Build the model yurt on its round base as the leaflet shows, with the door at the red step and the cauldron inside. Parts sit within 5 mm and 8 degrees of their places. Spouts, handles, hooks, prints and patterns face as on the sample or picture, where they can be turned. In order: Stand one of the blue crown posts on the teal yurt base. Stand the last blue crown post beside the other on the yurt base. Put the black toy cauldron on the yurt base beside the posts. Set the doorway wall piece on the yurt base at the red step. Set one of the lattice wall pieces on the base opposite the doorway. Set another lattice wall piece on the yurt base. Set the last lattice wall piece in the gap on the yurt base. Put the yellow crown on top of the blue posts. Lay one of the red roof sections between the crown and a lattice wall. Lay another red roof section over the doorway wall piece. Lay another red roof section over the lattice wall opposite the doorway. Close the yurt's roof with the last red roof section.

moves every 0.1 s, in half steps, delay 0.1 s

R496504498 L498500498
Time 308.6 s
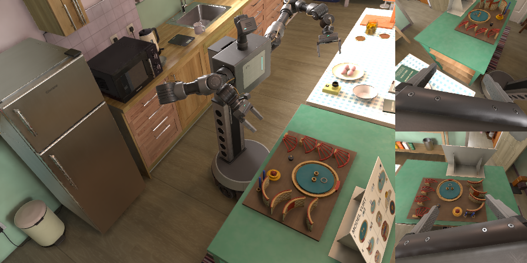C545 R535761511563564456461478411110e426720537 L669782671495567426405519524110e628735770

R494498494 L498498496
R496488494e514450509 L498488496e498486502
R496474494e516434509 L500474496e498470500
R496460496e514422509 L500458496e498460502
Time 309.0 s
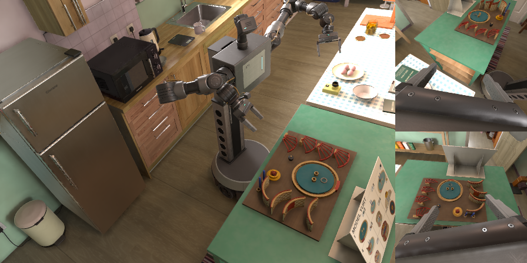C545 R535759511563564456461478411110e427719537 L669780671495567426405519523110e627734770

R494450496e515416513 L498450496e498456502
R494450496e515416513 L498448496e498454502
R494456496e514418511 L498454496e498456502
R496460494e516420509 L498458496e498458502
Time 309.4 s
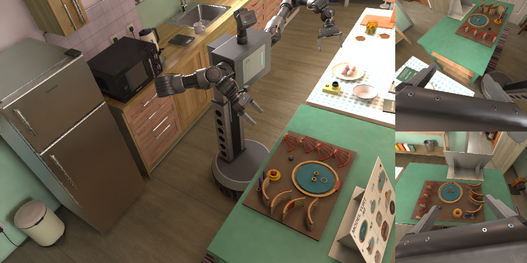C545 R534748511563564456460478411110e426710538 L669770671495567426405519523110e627725770

R496460494e516420509 L498460494e498458502
R496460494e516420509 L498460496e498456502
R494456496e514418509 L498456496e498454502
R494454496e516416509 L498452496e496452502
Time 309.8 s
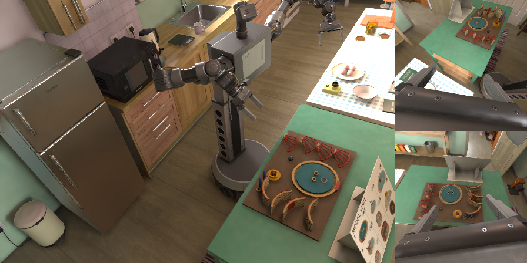C545 R535740511563564456461478411110e426701538 L669761671495567426405519524110e627716770

R494456496e516416509 L498454496e498454502
R496458494e516416509 L498456496e498454502
R496456494e516416509 L498456494e498454502
R496462494e516420507 L498462494e498454502
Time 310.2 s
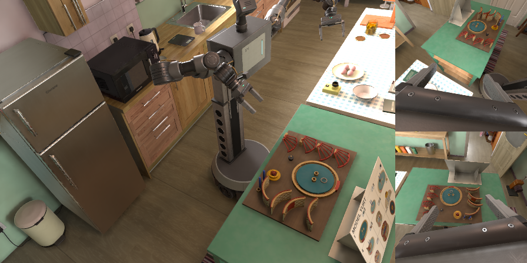C545 R534730511563564456461478411110e426692538 L669751671495567426405519524110e627707770

R496474494e516428505 L500474496e498460502
Re516442507 L500488496
hold
hold
